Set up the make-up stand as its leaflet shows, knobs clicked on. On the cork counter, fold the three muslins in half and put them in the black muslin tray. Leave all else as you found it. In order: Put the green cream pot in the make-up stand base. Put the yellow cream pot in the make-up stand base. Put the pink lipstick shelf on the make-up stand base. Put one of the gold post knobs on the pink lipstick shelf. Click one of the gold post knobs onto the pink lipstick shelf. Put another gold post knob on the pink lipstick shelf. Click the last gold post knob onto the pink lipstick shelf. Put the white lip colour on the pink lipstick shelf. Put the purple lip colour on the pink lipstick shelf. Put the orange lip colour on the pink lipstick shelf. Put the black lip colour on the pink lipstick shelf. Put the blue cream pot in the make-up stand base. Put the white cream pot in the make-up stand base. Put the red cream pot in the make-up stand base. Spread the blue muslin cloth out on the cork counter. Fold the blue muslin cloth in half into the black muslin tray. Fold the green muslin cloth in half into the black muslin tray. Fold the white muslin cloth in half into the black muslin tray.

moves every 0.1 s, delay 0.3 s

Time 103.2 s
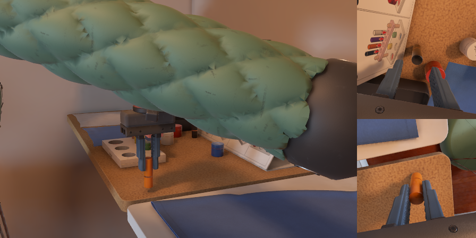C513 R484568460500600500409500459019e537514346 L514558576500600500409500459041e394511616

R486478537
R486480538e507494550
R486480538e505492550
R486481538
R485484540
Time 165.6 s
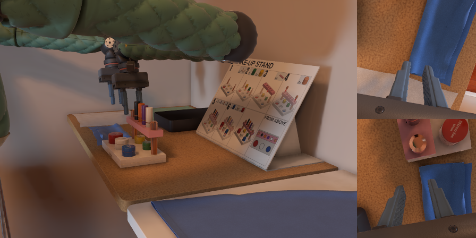C513 R464561566510597477409499458035e529497474 L444561610511597476409499458020e313491612

R520498485500504500500 L528498487500505500500 B500498522
R520498485500505500500 L527498488500504500500 B500499522
R520499485500505500500 L526499489500504500500e531505505 B500499521
R518499487500504500500 L524499490500504500500e531504505 B500499520
R518498487500503500500 L524498490500504500500e530504505 B500499519
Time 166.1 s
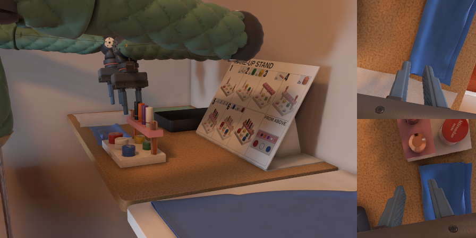C513 R464561566511597477409500458035e534497478 L444561610511597476409500458020e313494609

R517498488500503500500 L523498490500503500500 B500499518
R516498488500504500500 L522498490500503500500 B500498517
R514499489500503500500 L519498491501503500500 B500499516
R513499490500503500500 L517498492501503500500 B500499514
R512498492 L515498493500503500500 B500499512
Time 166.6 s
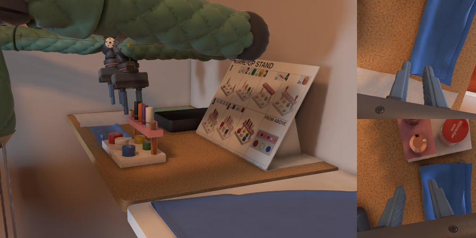C513 R464561566510597477409500458035e537497480 L444561610511596476409500458020e313495607

R510498492500502500500 L514499493500502500500 B500499511
R509499493500502500500 L512498494500502499500 B500500510
R508499494500502500500 L510498495 B500500509
R506499495 L507498496500501500500 B500499507
R504498495500501500500 L506499496 B500499505
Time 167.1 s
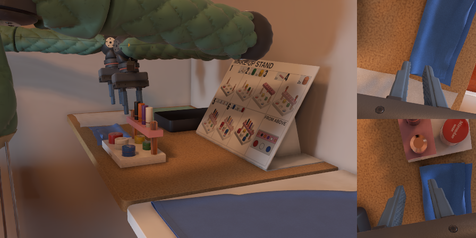C513 R464561566510597477409500458035e539497482 L444561610510597476409500458020e313497605

R503498496 L505498497 B500500503
hold
R499499500 L498498499 B501500501
R500499498 L499499498500501500500 B501500502
R503499495 L504499496 B501500504
